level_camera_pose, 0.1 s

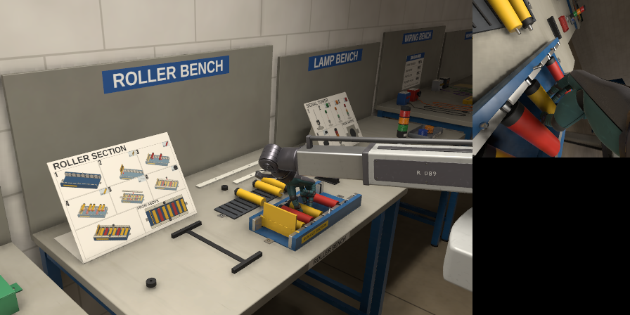R 236 657 1267, 28 92 -26, 68 0 74, 30, tips 15 24 122, 24 69 123, 6 68 123, -8 28 64, -17 31 57. Base. Camera 704, 0 35 94, 100 -1 0
R559664567528592474568500574030t500500500i500500500m500500500r500500500l500500500 B500500500

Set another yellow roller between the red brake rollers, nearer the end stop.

R559664567528592474568500574039t500495500i500505500m500505500r499501505l499501504
